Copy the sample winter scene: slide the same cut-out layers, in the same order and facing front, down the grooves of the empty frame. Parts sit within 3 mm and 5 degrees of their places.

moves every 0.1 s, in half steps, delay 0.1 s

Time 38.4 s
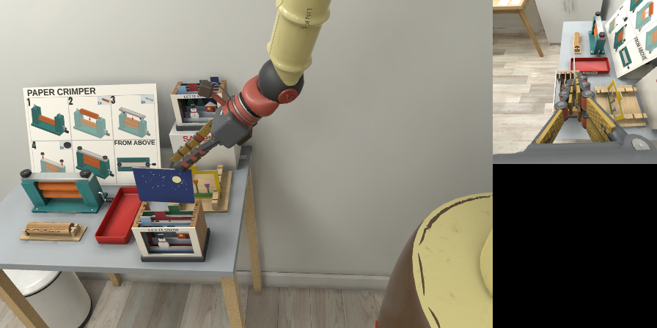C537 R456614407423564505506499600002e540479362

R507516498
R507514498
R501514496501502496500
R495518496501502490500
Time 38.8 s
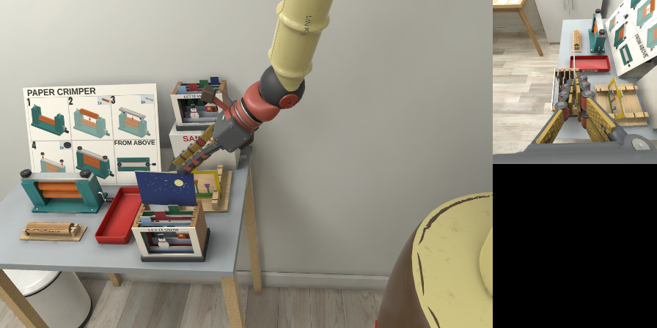C537 R457618407423564505506499600002e539481364

R490534497500500487500
R488554498499500489500
R494570498499500492500
R500574497
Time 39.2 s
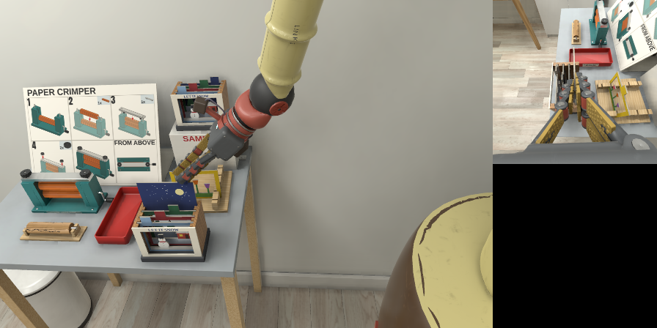C537 R454627407429570505507499600002e533487366

R503564497
R503546497
R503526497
R503514497502500501510
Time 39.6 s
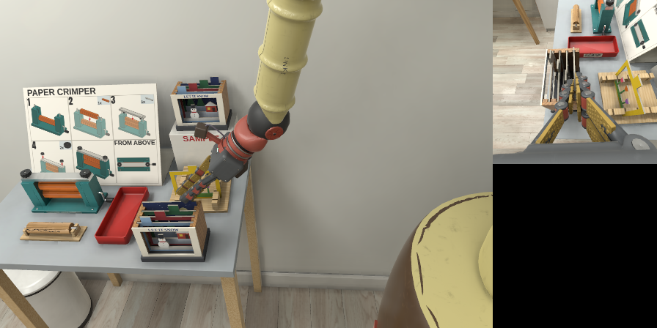C537 R454640407429571505506499600002e530496370

R503502497502500501504
hold
hold
hold
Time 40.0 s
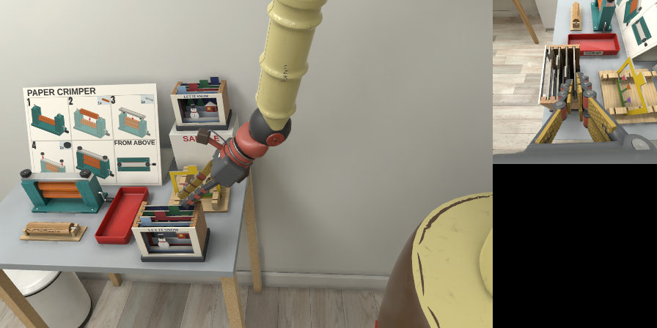C537 R454641407429570506506498600012e530497370

hold
hold
hold
R501476498
R501452498
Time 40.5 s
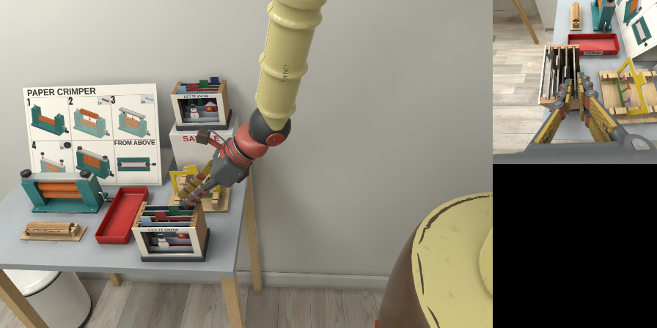C537 R454641407429570506506498600010e531496369

R503426497500500500500
R509416489500500500540
R528412476500500500540
R548420462500500500540
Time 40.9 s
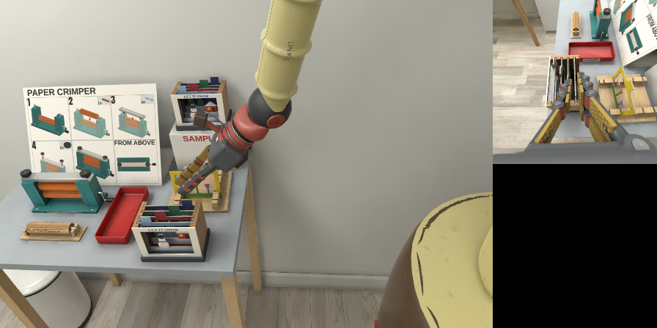C537 R456626406429570506507498600010e536483363

R562430451500498500540
R568440444498498499540
R557454454497498500540
R538468467499500502540
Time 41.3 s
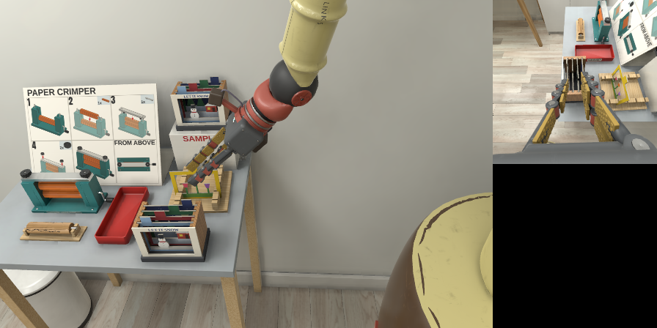C537 R469613396429570506507498600033e547470353

R520484483500500500540
R506492492498498499540
R503498497498498499540
R501498498500500500540
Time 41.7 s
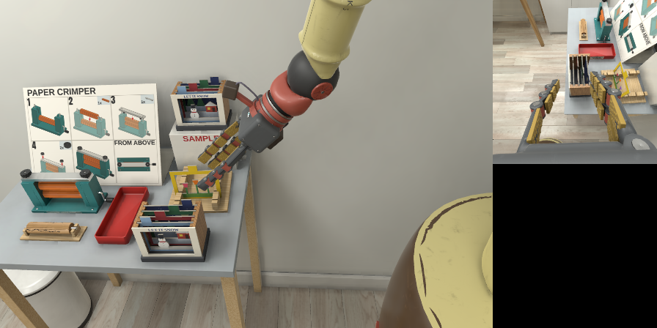C537 R472610393429571505506499600073e548468351

R503496497500500500540
R503494497500500500540
R503496497500500500540
R501498498500500500532
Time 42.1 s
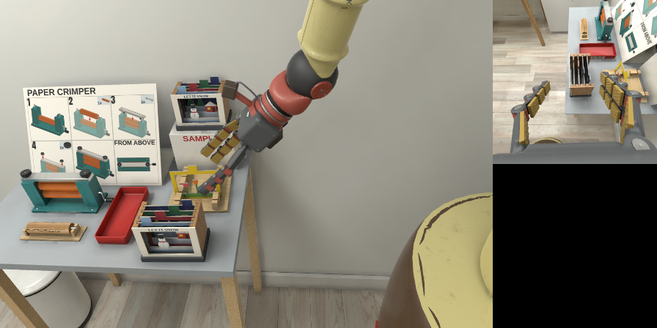C537 R472610393429571506507499600104e549468351

hold
hold
hold
hold
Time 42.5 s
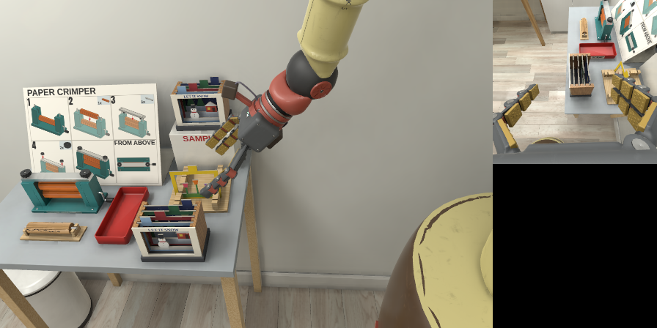C537 R472610393429571505506499600132e549468352

hold
hold
hold
hold
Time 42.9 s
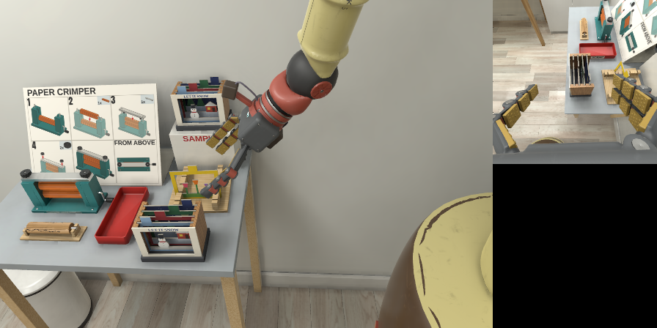C537 R472610393429571505506499600132e549468352

hold
hold
hold
hold
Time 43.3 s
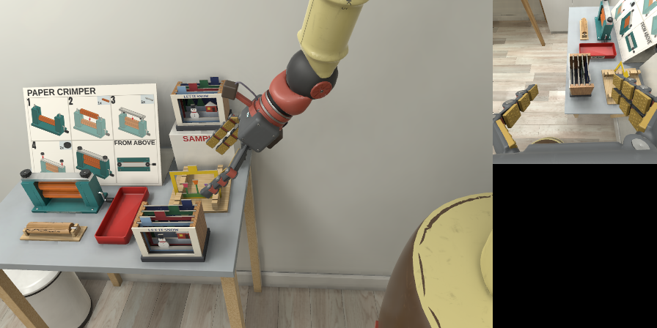C537 R472610393429571505506499600132e549468352

done
